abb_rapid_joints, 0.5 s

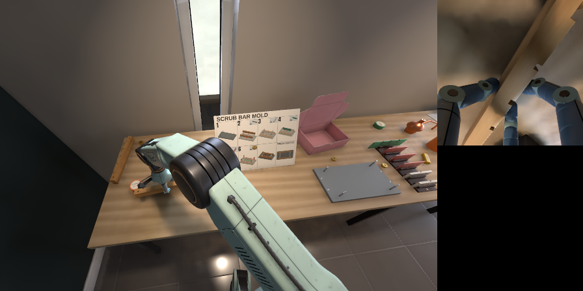R joints -53 58 68 -8 51 35, 363 508 42, 0 0 -100, 92 39 0, 28, tips 0 -24 147, 18 12 145, -18 12 145. Torso joints 280. Base. Head 8 50. Camera 49 221 746, 64 9 -77, 14 -99 0
MoveAbsJ [-52.5,57.7,67.5,-8.1,50.5,34.7], vmax, fine, tool0;
g_MoveTo 28.2;
Set_thumb [0.0,-24.1,147.0];
Set_index [17.8,11.5,145.4];
Set_middle [-17.6,11.5,145.4];
Set_torso [280.1];
Set_base [0.0,0.0,0.0];
Set_head [8.1,49.9];

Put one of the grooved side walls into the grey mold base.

MoveAbsJ [-50.1,46.8,73.8,-7.0,55.0,31.5], vmax, fine, tool0;
g_MoveTo 11.9;
Set_thumb [0.0,-16.4,144.3];
Set_index [12.8,7.5,143.4];
Set_middle [-12.6,7.5,143.4];
